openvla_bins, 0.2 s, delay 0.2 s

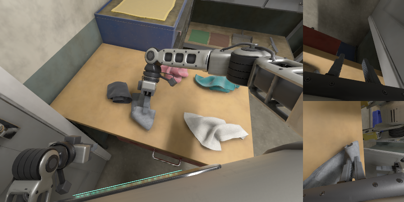R -24 36 548, -18 95 24, -11 23 -97, 7. L -236 165 494, 4 15 99, -100 -8 5, 46. Base. Head -12 57. Camera 1339, 0 -54 -84

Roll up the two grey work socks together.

128 125 136 120 120 127 10 128 128 128 128 128 128 107 128 128 128 128 128
